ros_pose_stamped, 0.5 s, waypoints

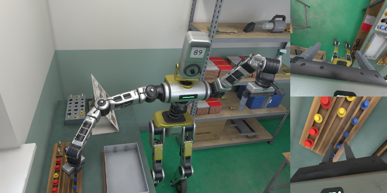R 310 -688 66, -13 -12 -98, -69 72 0, 32. L 438 160 546, 0 0 -100, 0 -100 0, 110. Base. Camera 1115 -535 1109, -80 21 -56, 21 98 7
right_pose: {position: {x: 0.3099, y: -0.6883, z: 0.0660}, orientation: {x: 0.372, y: -0.924, z: 0.032, w: 0.082}}
right_gripper: {position: 0.0322}
left_pose: {position: {x: 0.4375, y: 0.1604, z: 0.5455}, orientation: {x: -1.000, y: 0.000, z: 0.000, w: 0.000}}
left_gripper: {position: 0.1100}
base: {forward: 0.0000, left: 0.0000, turn_left: 0.000}

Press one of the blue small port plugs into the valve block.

right_pose: {position: {x: 0.3184, y: -0.6890, z: 0.0574}, orientation: {x: 0.380, y: -0.921, z: 0.032, w: 0.081}}
left_pose: {position: {x: 0.4372, y: 0.1604, z: 0.5456}, orientation: {x: -1.000, y: 0.000, z: 0.000, w: 0.000}}
base: {forward: -0.0001, left: 0.0000, turn_left: 0.000}
